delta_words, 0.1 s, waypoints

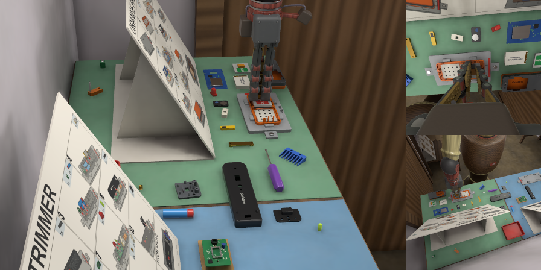R 132 576 1099, 1 100 0, -7 0 100, 11. Base. Camera 1418, 1 53 85, 100 -2 0

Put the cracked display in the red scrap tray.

R left 2 up 31 near 35 close 5 B500500500
